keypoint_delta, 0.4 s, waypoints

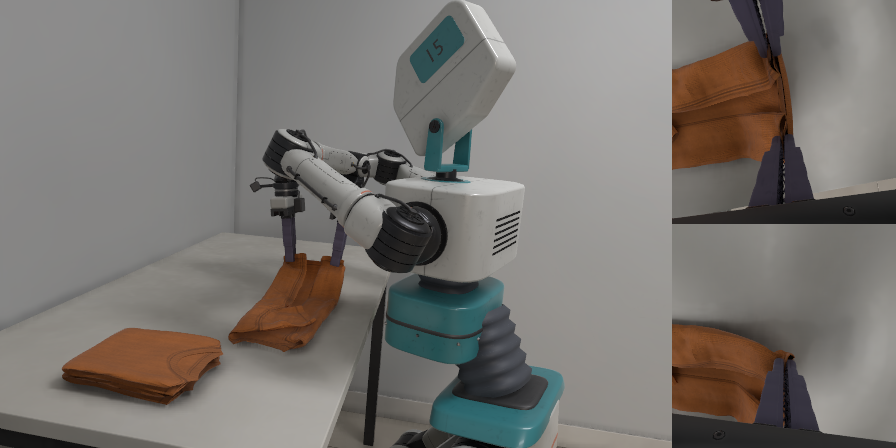R -102 347 1337, 11 99 -5, 26 2 97, 3. L 21 342 1303, -13 99 2, 27 2 96, 3. Base. Camera 1213, 1 18 98, 100 -6 0

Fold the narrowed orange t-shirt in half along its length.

R502465481499500506499500496 L498467468501500497501500506 B500500500
